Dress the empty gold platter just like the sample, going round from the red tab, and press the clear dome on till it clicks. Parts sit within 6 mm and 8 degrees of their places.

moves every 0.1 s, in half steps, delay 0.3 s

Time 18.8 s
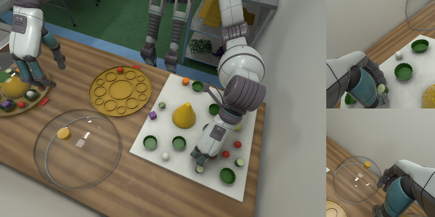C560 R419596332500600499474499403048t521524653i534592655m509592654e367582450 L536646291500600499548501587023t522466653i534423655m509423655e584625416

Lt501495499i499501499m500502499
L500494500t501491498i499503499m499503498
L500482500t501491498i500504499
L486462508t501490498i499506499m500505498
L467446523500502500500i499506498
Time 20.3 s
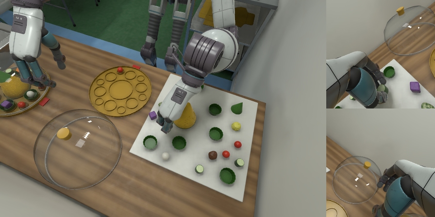C560 R419596332500600499474499403048t521524653i534592655m509592654e367582450 L505631313500600499552501586017t521464653i534426655m509426654e576630419

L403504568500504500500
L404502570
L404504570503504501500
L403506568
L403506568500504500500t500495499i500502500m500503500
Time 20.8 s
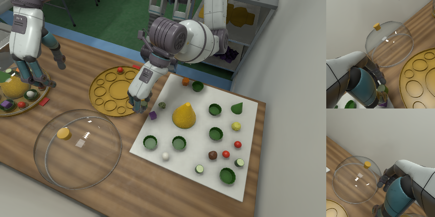C560 R419596332500600499474499403048t521524653i534592655m509592654e367582450 L481631331500600499554501584017t521464653i534426655m509426654e565636423

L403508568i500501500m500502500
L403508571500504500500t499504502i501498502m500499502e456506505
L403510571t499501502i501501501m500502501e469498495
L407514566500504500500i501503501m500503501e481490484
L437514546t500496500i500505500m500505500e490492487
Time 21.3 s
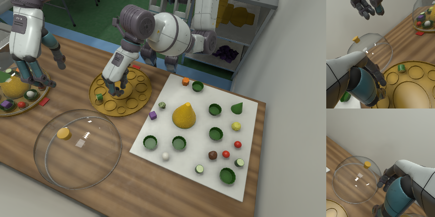C560 R419596332500600499474499403048t521524653i534592655m509592654e367582450 L457633349500600499556501583002t522454651i533431653m509432653e551640427

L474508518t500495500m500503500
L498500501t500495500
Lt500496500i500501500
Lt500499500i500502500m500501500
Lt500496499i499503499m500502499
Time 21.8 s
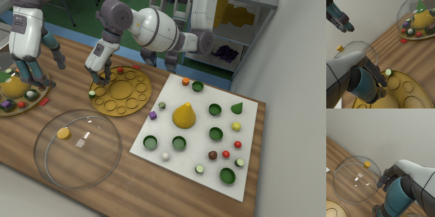C560 R419596332500600499474499403048t521524653i534592655m509592654e367582450 L441635360500600499558501582000t522452653i534435655m509436654e546639425

L495500499498502501500t500500499i500500499m500499499
L490502495497502502500t500510500i501488501m500487501
L479502489494506506500t500522501i502479501m501481501
L471504483494508509500t500522500i500481500m500477500
L465506481491512512500t500514500i499485500
